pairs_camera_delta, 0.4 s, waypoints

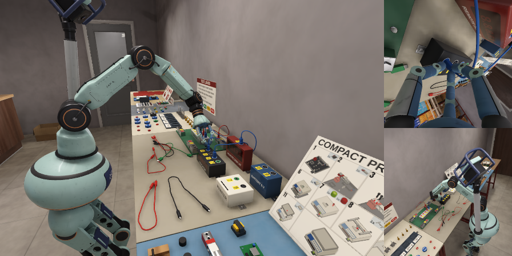R 75 78 1020, 26 92 -29, 26 -36 -90, 14, tips 0 -14 147, 9 12 148, -9 13 147. Base. Camera 499, -1 -94 -33

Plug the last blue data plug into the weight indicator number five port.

position x=+1 y=+9 z=+4 rotation rx=+0.6 ry=-0.3 rz=+0.3 grip=-14 thumb thumb_x=+0 thumb_y=-1 thumb_z=+0 index index_x=-9 index_y=-8 index_z=-5 middle middle_x=+9 middle_y=-9 middle_z=-5 | base forward=+0 left=+0 turn_left=+0.0
